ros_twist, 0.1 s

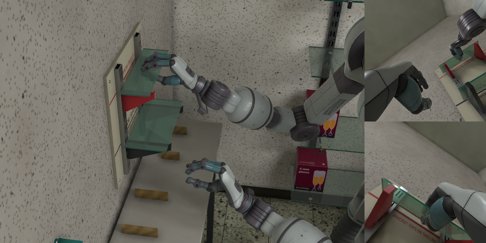R 759 -114 468, 99 3 -11, 11 4 99, 1, tips 21 48 151, 28 69 154, 5 69 153. L 564 141 255, 100 1 0, 0 0 -100, 28, tips 21 -34 153, 30 -82 154, 6 -82 154. Base. Camera 383 1303 1256, 15 -81 -56, -98 -18 0

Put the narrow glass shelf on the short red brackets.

right_twist: {linear: {x: -0.002, y: 0.000, z: -0.029}, angular: {x: 0.00, y: 0.00, z: 0.00}}
right_gripper: {position: 0.000}
right_thumb: {thumb_x: 0.000, thumb_y: 0.000, thumb_z: 0.000}
right_index: {index_x: 0.000, index_y: 0.000, index_z: 0.000}
right_middle: {middle_x: 0.000, middle_y: 0.000, middle_z: 0.000}
left_twist: {linear: {x: 0.000, y: 0.000, z: 0.000}, angular: {x: 0.00, y: 0.00, z: 0.00}}
left_gripper: {position: 0.028}
left_thumb: {thumb_x: 0.000, thumb_y: 0.000, thumb_z: 0.000}
left_index: {index_x: 0.000, index_y: 0.000, index_z: 0.000}
left_middle: {middle_x: 0.000, middle_y: 0.000, middle_z: 0.000}
cmd_vel: {linear: {x: 0.000, y: 0.000}, angular: {z: 0.00}}
